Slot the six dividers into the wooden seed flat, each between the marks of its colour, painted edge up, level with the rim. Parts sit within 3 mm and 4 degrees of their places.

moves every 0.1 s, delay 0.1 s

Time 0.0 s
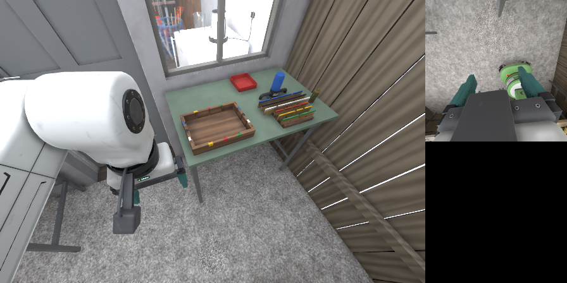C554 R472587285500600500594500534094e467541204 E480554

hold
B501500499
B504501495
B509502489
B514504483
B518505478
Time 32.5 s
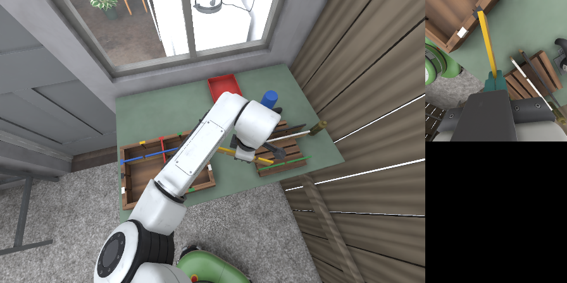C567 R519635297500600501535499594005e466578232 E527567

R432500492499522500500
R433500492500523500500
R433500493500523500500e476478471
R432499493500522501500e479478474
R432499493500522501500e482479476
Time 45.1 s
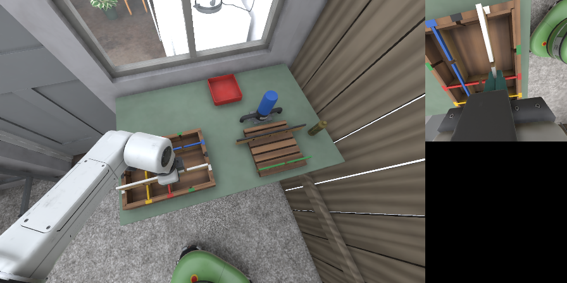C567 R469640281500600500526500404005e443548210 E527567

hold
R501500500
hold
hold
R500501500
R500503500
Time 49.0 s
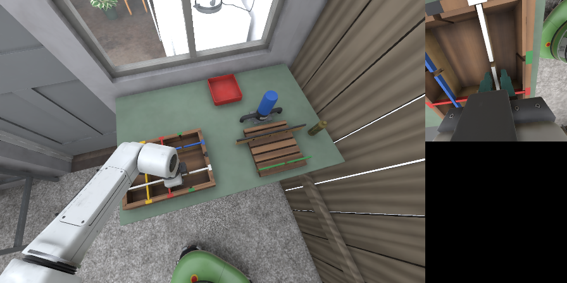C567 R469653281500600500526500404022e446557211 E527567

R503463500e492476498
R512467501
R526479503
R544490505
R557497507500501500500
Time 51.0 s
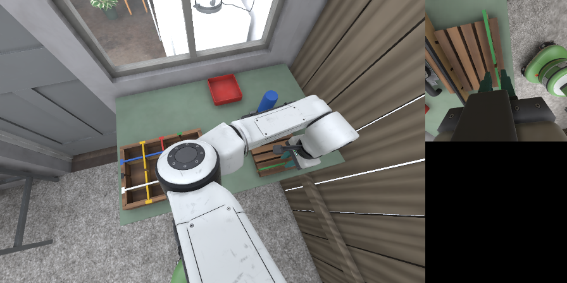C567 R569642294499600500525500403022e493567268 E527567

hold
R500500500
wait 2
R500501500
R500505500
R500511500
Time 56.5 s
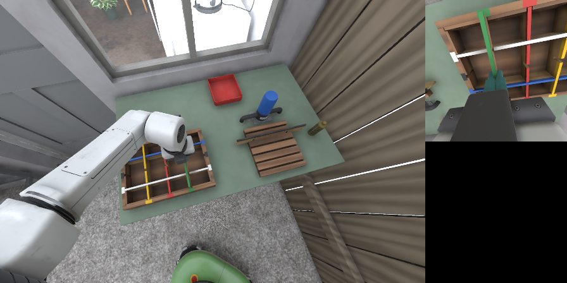C567 R474644297500600500403500474005e448546229 E527567

R501505500
R501505500
R500505500
R500506500
R500506500
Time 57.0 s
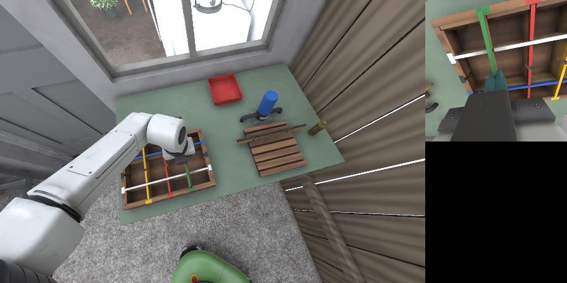C567 R474646297500600500403500474005e449547229 E527567

R500505500
R500505500
R500505500
R500506500
R500506500
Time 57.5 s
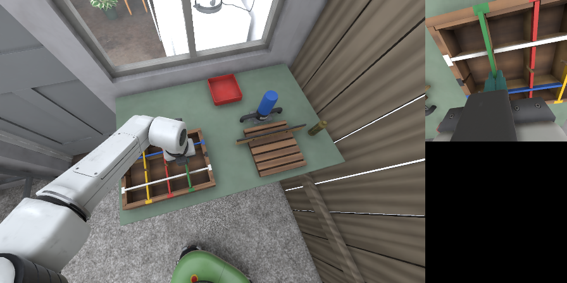C567 R474649297500600500403500474005e449550229 E527567

R501505499
R500505499
R500505500
R500506500
R500505500
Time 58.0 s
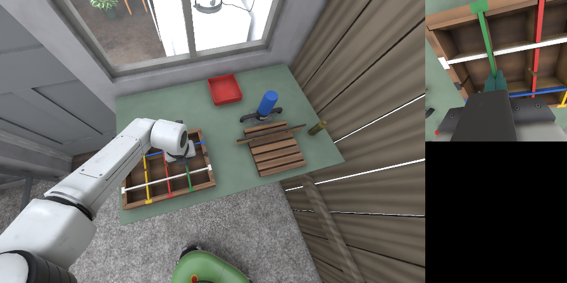C567 R474652297500600500403500474005e450552230 E527567

R500504500
R500502500500500500517
hold
hold
hold
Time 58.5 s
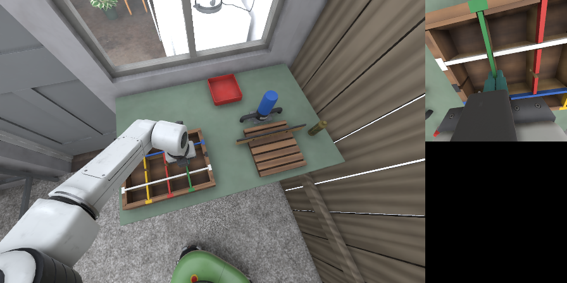C567 R474654297500600500403500474011e451553230 E527567

hold
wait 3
R500495500
R501487500
R501474500
R502465501500498500500
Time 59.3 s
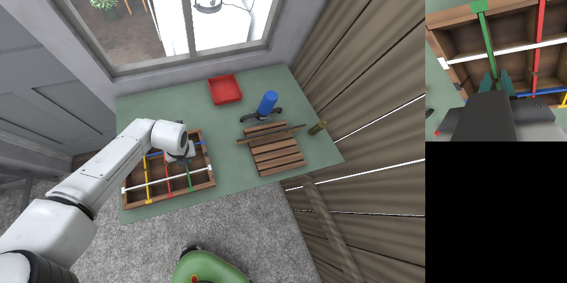C567 R474651297500600500403500474022e450551229 E527567

R509467504500493500500e496478504
R521477507499487500500
R537489512499479500500
R550496517500472500500
R559500520500468500500
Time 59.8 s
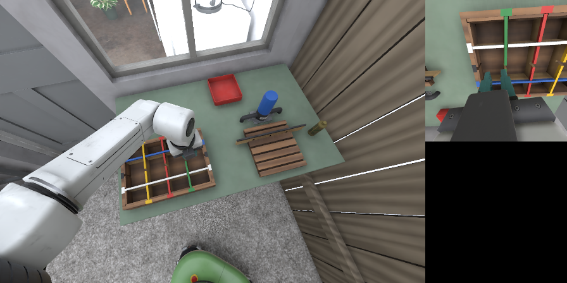C567 R483638300500600500410500457022e450544233 E527567

R561500521500466500500
R562500522500466500500e530509539
R562500521500466500500e534509539
R562500521500466500500e537509538
R561500521500466500500
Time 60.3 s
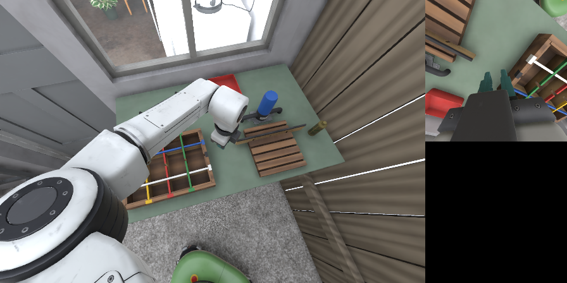C567 R514638311500600500449500414022e464549253 E527567

R561501522500466500500
R561502521500467500500
R555507518500469500500
R545512515500473500500
R529512510501481500500e528507512
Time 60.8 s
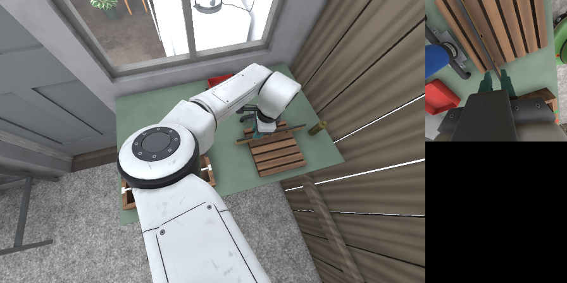C567 R545640322500600499506499400022e487556270 E527567

R516507506501490500500
R505503502501496500500
R502501500
hold
hold
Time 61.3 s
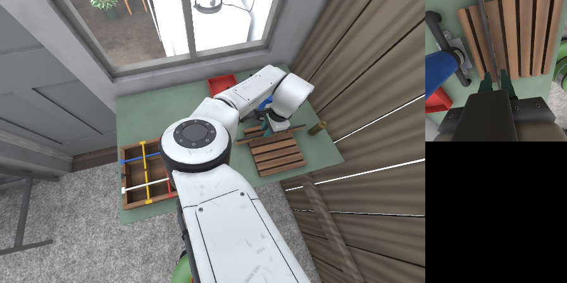C567 R554644325500600500524500403022e495558273 E527567

hold
R500502500
R500505500
R500512500
R500517500
R500521500500499500500
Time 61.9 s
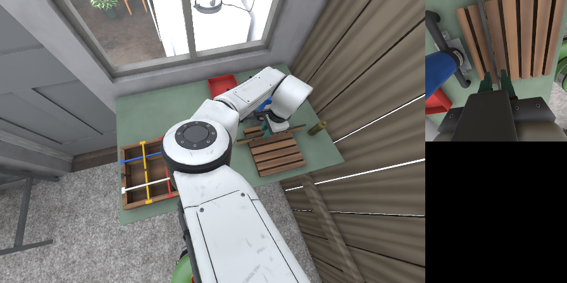C567 R554646325500600500524500403022e496559273 E527567

R500520500500499500478
R500515500
R500508500
hold
hold
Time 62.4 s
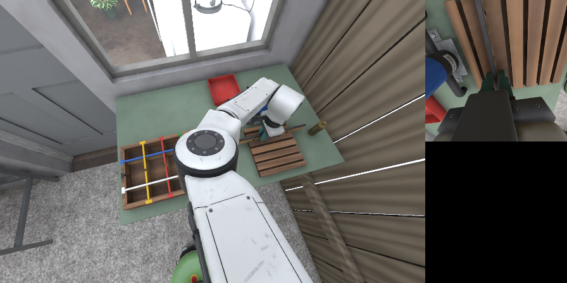C567 R554654325500600500525500403007e498564272 E527567

hold
hold
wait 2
R500495500
R500487500
R500473500e491484504
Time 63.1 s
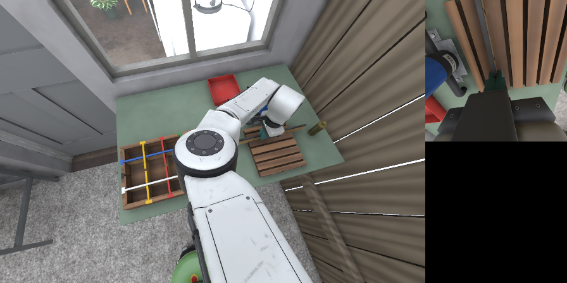C567 R553652325500600500525500403005e498563272 E527567

R500461500e488478505
R497460499e487477504
R493467498
R480481493
R466492489
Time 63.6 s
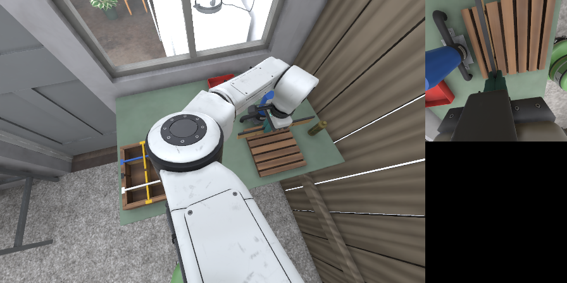C567 R550635324500600500525500403005e489554272 E527567

R451499484
R443500482
R438500480e455495465
R437500479e458493464
R437500479e461493462
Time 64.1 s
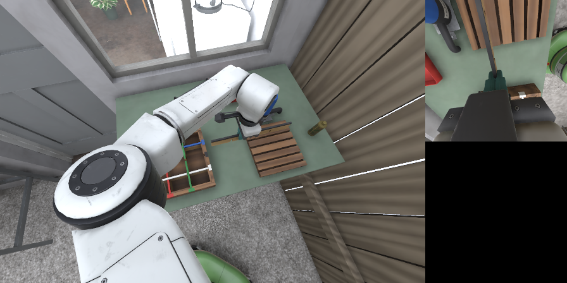C567 R524635315500600500525500403005e472553260 E527567

R437500480e465495460
R437499480e468494459
R437500479e472493460
R437500479500499500500e475492460
R437500480
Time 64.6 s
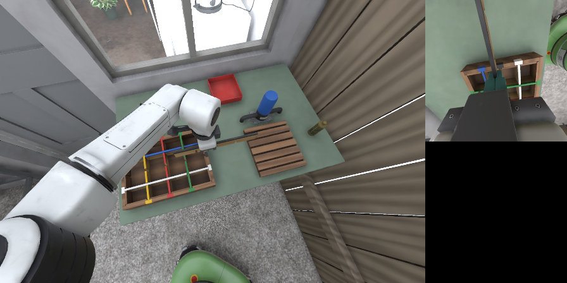C567 R488635303500600500525500403005e451548234 E527567

R437500480
R438500480
R439499480
R441500481
R452501485e494496480
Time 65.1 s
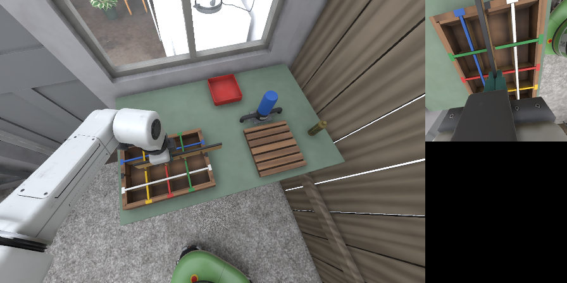C567 R456635293500600500526500403005e444547216 E527567

R466503489
R482507494
R493512497
R499512500
R500508500
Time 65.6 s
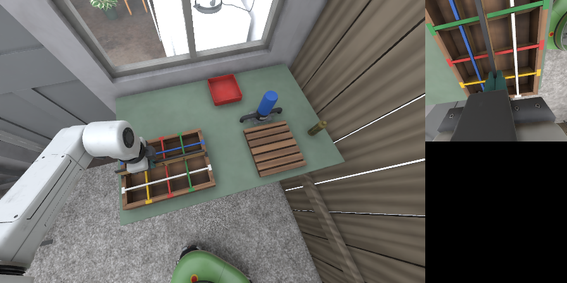C567 R447639289500600500526500403005e444548213 E527567

R500504500
hold
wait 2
R500500500
R500503500500499500500
R500505500
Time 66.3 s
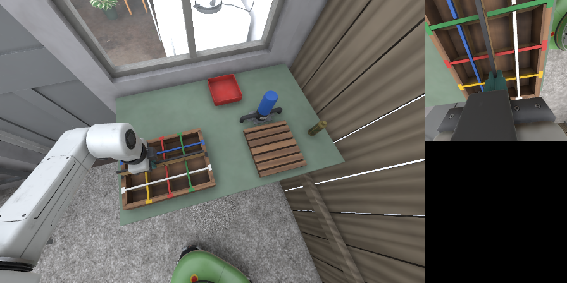C567 R446641290500600500526500403005e444550213 E527567

R500505500
R500505500
R500506500
R501506500
R501505500
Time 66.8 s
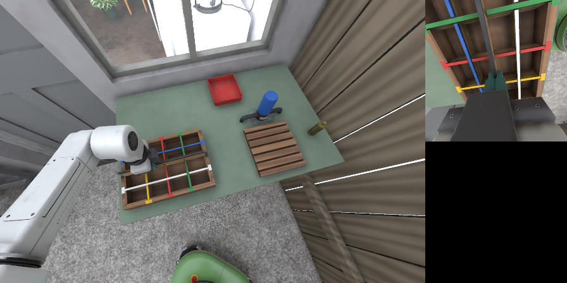C567 R446644290500600500526500404005e445552214 E527567

R500505500
R500505500
R500505500
R500505500
R500506500
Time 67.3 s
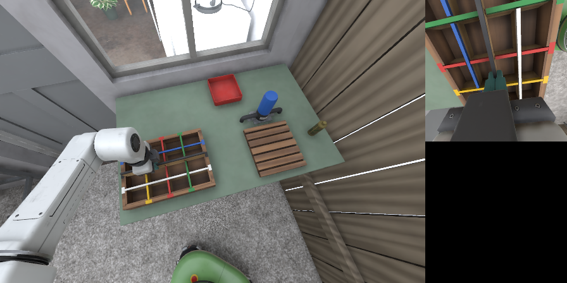C567 R446647290500600500526500404005e446554214 E527567

R500506500
R500506500
R500505500
R500505500
R500505500
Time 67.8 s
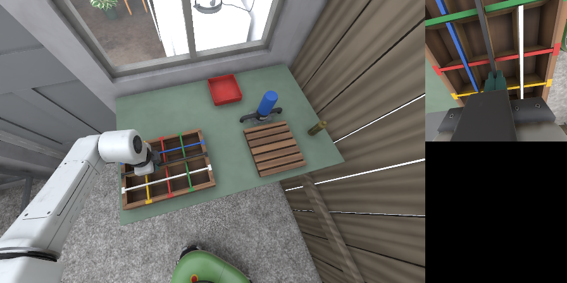C567 R447650290500600500526500404005e447556215 E527567

R500505500
R500505500
R500506500
R500506500
R500504500
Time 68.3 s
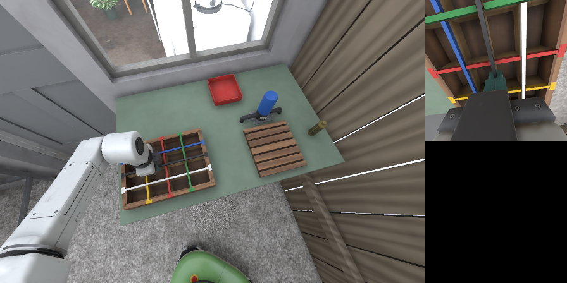C567 R446653290500600500526500404005e447557215 E527567

R500502500
R500501500500500500517
hold
hold
hold
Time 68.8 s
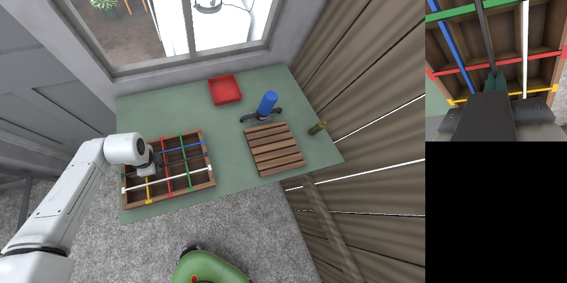C567 R446654290500600500526500404008e448558216 E527567

hold
hold
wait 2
R500496500e498494501
R500491500
R500480500
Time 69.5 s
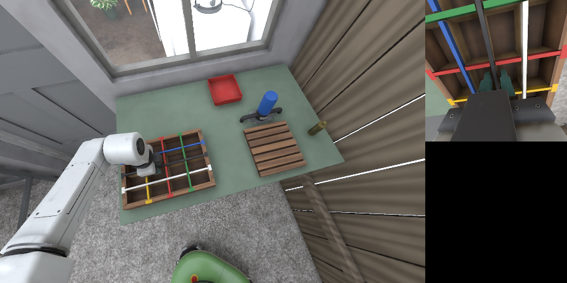C567 R447653290500600500526500404022e447557216 E527567

R501470499500500500528
R504462496
R509460490
R517461480e489472479
R523465474
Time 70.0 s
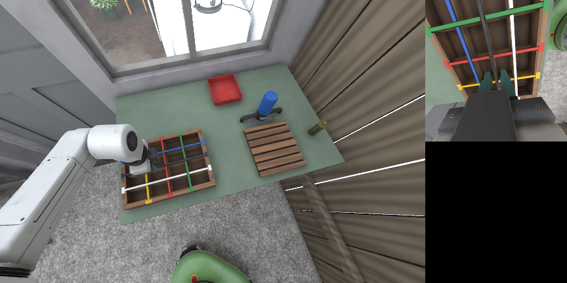C567 R449636287500600501526501404026e442545209 E527567

R521475476
R514485485
R506494493
hold
hold
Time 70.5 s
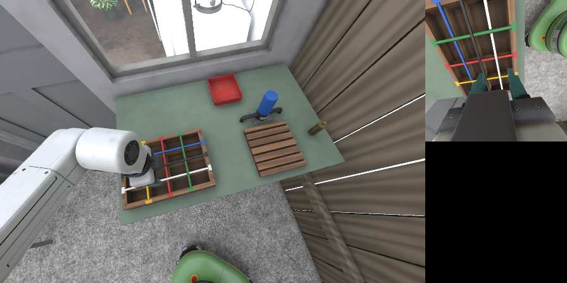C567 R456626278500600500526500404050e440540202 E527567

hold
hold
hold
hold
hold
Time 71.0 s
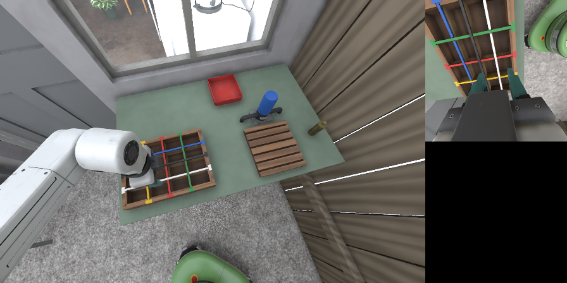C567 R456626278500600500526500404050e440540202 E527567

hold
hold
hold
hold
hold
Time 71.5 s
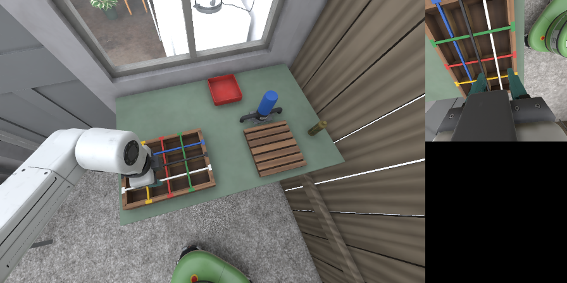C567 R456626278500600500526500404050e440540202 E527567

done
